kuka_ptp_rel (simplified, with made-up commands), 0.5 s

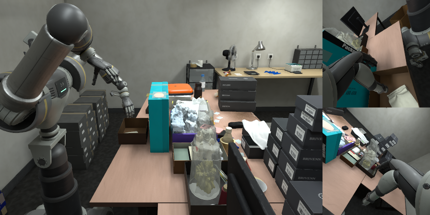R joints 137 14 -83 131 -79 92 -62, 294 54 543, 0 0 -100, 100 0 0, 81, tips 13 -10 103, 18 89 104, 3 90 105, -11 90 102, -24 88 86. L joints 19 106 -68 94 163 -46 -120, 280 516 201, 0 0 -100, -47 88 0, 66, tips 12 0 105, 18 -78 105, 3 -79 106, -10 -79 102, -23 -80 90. Torso joints 314. Camera 546 -826 773, -2 93 -36, 100 2 -2

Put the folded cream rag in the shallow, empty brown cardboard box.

END
